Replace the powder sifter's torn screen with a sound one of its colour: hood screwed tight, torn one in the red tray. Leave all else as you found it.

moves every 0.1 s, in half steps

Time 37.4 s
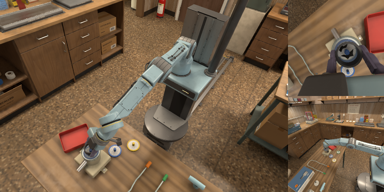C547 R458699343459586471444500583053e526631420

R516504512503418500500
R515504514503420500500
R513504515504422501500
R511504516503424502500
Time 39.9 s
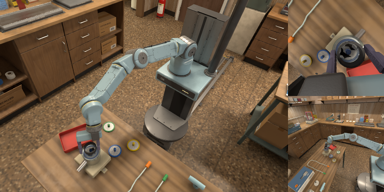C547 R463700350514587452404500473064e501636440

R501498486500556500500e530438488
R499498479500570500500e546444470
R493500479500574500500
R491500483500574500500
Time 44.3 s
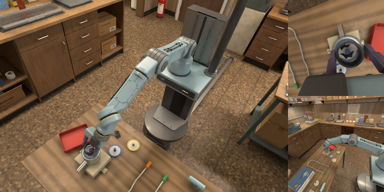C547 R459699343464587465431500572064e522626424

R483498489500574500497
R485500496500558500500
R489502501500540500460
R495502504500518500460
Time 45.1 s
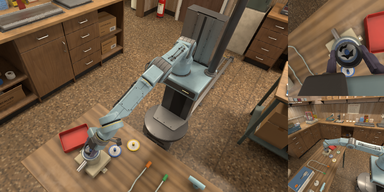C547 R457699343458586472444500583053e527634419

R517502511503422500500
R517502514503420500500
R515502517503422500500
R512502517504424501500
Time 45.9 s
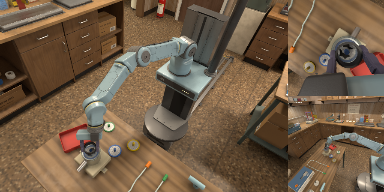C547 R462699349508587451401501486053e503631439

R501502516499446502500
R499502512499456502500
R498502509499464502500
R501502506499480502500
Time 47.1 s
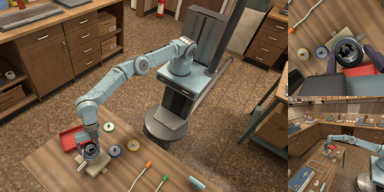C547 R462699351520587455408500460064e503644437

R505498494498532499500
R506496495498536499500
R504500488500548500500e516438502
R502500481500562500500e537436478
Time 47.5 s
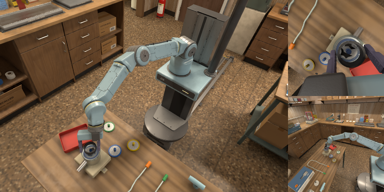C547 R463699348504587450400501492064e502631440

R496498479500572500500e551448464
R491500483500574500500
R489500481500574500500
R488498483500574500500
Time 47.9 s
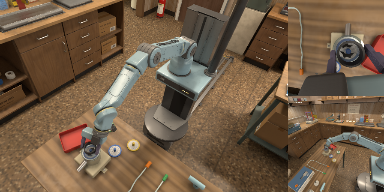C547 R462699345478587455411501545064e514623431

R484500485500576500500
R481500485500580500500
R483500486500580500497
R485500493500566500500
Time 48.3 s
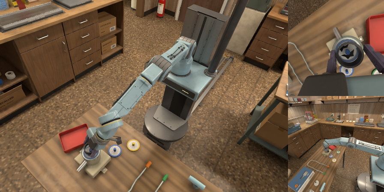C547 R457699342457587475449500586061e527632419

R489500501500546500460
R492502504502524501460
R499502502502504501460
R503502502500484500490
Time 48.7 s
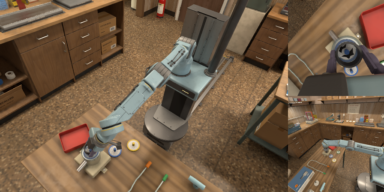C547 R456699343454587481461500592053e527640417

R508502503500466500490
R512502504500444500490
R515504509501426498500
R517504511503420500500
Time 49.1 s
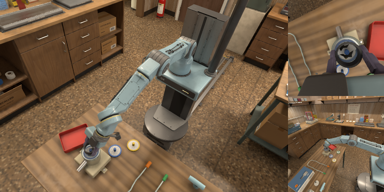C547 R459699344467586462426500567052e524627422

R515504514503420500500
R513504515503422500500
R511504516502424501500
R509504517502426501500
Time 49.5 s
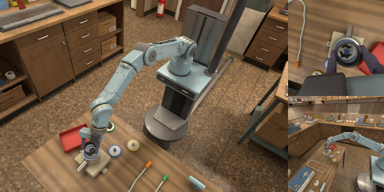C547 R462698347493586450401501516053e510624435

R506504518502424501500e448552538
R505504516502430501500e460566522
R502504514500442503500e477562507
R501504511499454502500
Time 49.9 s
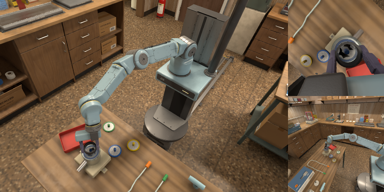C547 R462698350515587453405501470053e502636439

R500504510499460502500
R501504506499476502500
R500504503499490502511
hold
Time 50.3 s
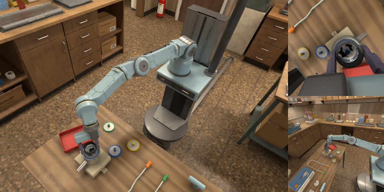C547 R462699351522587455410500457061e503644436

R498500499
hold
R498498499500502500500
R501500496500516500500
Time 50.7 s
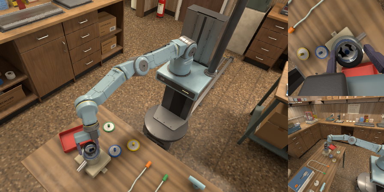C547 R462699351521587455409500459064e503644437

R505500494500530500500
R506498495498536499500
R507498491498544499500e508438506
R502500484500558500500e534436486
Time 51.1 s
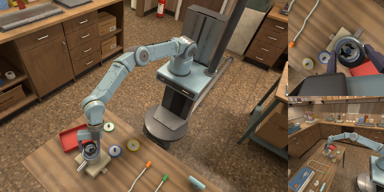C547 R463699349506587450401500488064e502632440

R498498480500570500500e547444468
R492500481500572500500
R488500483500574500500
R491500483500574500500
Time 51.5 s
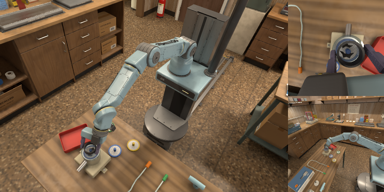C547 R462699345480587455409500541064e513623432

R487500485500574500500
R481500485500580500500
R481500485500582500497
R485498491500570500500
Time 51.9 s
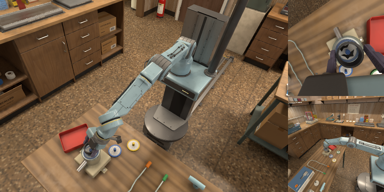C547 R458699342458587473446500584062e526631420

R487500500500552500460
R492502504500530500460
R496502502500510500460
R502500501500490500490
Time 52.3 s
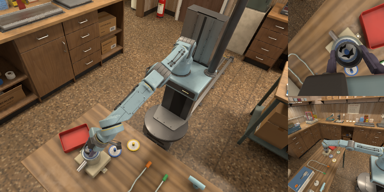C547 R456699343454587481462500593053e527640417

R506500502500472500490
R511500506500450500490
R515498507502430501500
R517498511503420500500
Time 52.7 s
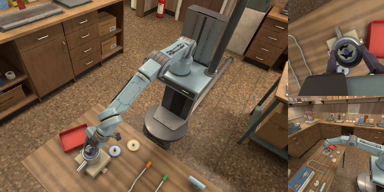C547 R459698343465586464428501570052e525627422

R515496514503422500500
R513496515502424501500
R511494516503424502500
R509492517503426502500
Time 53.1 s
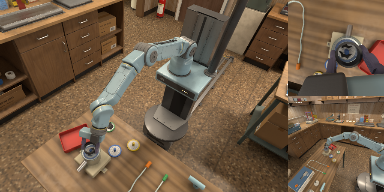C547 R461698346491587451402501520052e511624434

R508492516500426503500e445538541
R505492516500428503500e453556532
R501492516499440502500
R497500513500452500500
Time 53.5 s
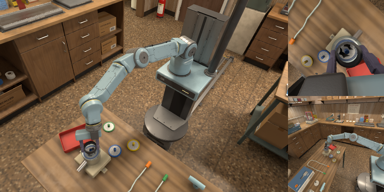C547 R462697350514587452404500472052e502634440

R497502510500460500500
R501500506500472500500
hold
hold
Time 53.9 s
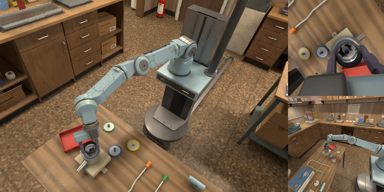C547 R462697351522587455410500457052e503643436

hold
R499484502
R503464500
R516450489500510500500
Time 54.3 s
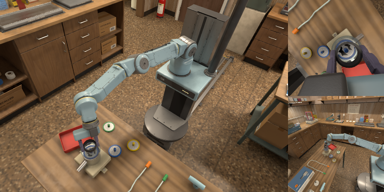C547 R463692351521586455409500458053e503641437

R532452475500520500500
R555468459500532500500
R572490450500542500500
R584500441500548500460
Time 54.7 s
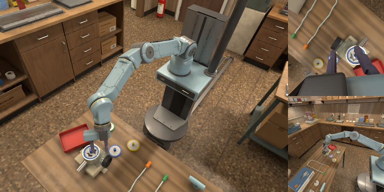C547 R475687341509587451402500482043e507625437

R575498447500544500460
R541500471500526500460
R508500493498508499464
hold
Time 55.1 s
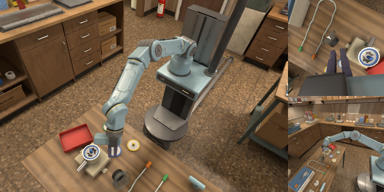C547 R483687336501586450400500499003e515618433

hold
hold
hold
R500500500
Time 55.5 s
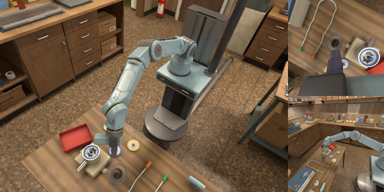C547 R483687336501586450400500498000e515618433

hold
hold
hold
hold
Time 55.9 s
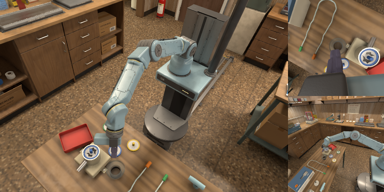C547 R483687336501586450400500498000e515618433

hold
hold
R509512505507492501510
R520526510516480502514
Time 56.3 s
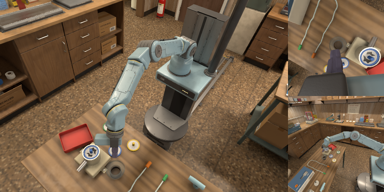C547 R484688337503588453400500494000e515619433

R533544516526466505500
R542560520535456507523
R545566520537454508500
R538564520531460509524
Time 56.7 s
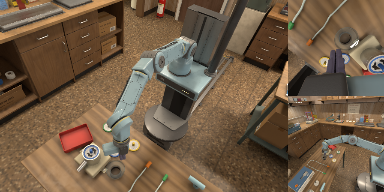C547 R493701341509597478407500463006e519627426

R522548514519476508500
R509534507509488505500
R504516501
hold
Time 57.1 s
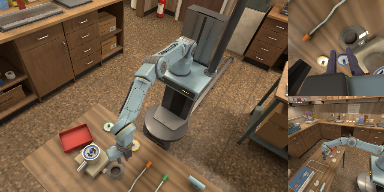C547 R495707342508598484411500455024e522632423

R500500500
hold
R498502499
R500516497
R502530497500500500497
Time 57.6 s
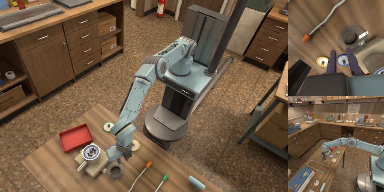C547 R495708342508598484410500455024e522633422

R504542495
R502544494500500500490
R496536492
R491522493500500500485
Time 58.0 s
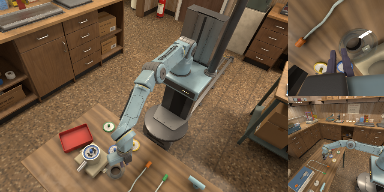C547 R495717341508598484411500455013e522641420

R492510494
R495502496
R498502499
hold
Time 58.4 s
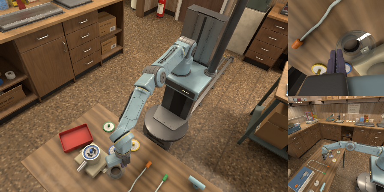C547 R494718340508598484411500455002e523645420

hold
R500486500
R502466501
R505444504503496502500
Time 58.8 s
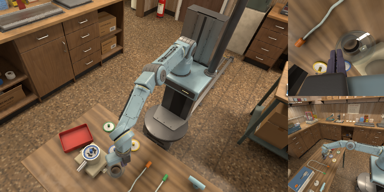C547 R494713340508599485411500455002e523642420

R512438507506490505500
R527458514515480509500
R540484524523470513500
R546498526525466517500
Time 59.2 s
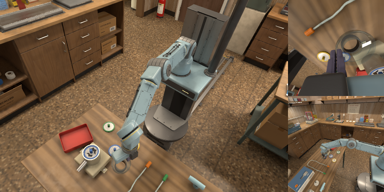C547 R501706344502600498420500440002e527633419

R548498527525464520500
R548498527524464521500
R547500524522464524500
R544498524520464526500
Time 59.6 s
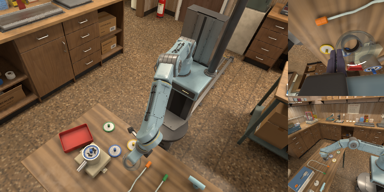C547 R510706349483598513439500421002e537624416

R544498524519464528500
R544498522518464526500
R547498521516464528500
R545498520512464530500
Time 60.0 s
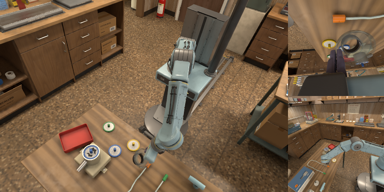C547 R520705354460590517462500407002e550616414

R545496520509464530500
R545496520509464530500
R545496517507464531500e567472502
R545496517504464531500
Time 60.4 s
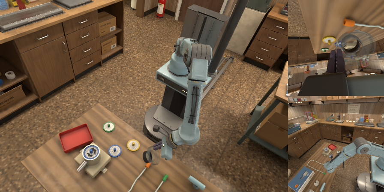C547 R530704358437577506490500401002e565608414

R545496517501466531500
R548496517501466531500
R546502516499466530500
R534522511497474523500
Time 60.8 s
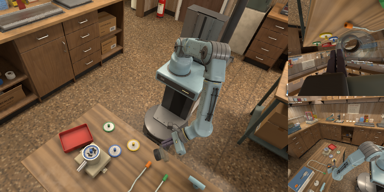C547 R538704361423563490512500401002e582605415

R522546507498484516500
R510558503
R503556500
R498542499
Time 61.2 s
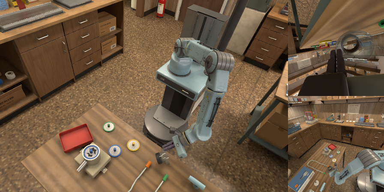C547 R541715362420557484519500402002e589614412

R500528500500498500500
R500512500
hold
hold
hold
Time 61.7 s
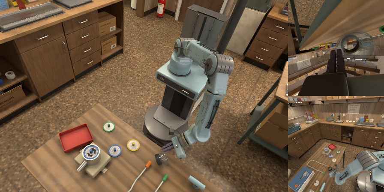C547 R541718363420557483520500402002e589617410

R501502498501500498512
hold
hold
hold
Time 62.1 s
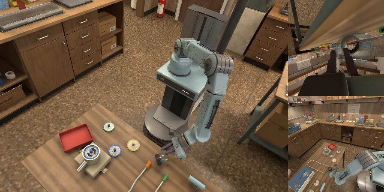C547 R541718362420558483520500402018e589617410

R506496505500500500504
R516488512
R526476515501500496500
R536462513503500490500
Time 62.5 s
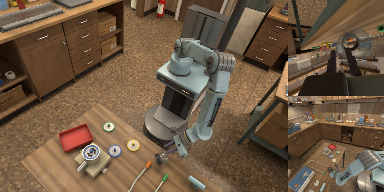C547 R544716364421559483520500402022e590613412

R523460506507500475509
R497466498509502459500
R475470493511502447510
R469472491510500445500
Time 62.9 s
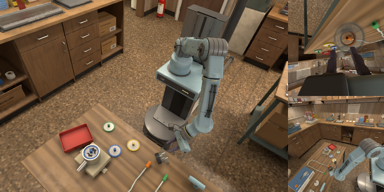C547 R545708365439578488520501402037e576600418

R470470489510500445507
R470472489510500445500
R473480489511500447506
R475492490508500451500
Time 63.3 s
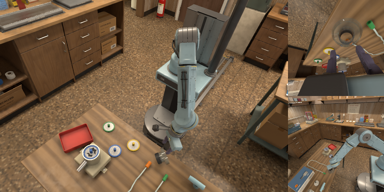C547 R540702362474596495520501402050e549597425

R478506493508500453505
R478516493509500456500
R479524494508500458505
R479526494508500461500
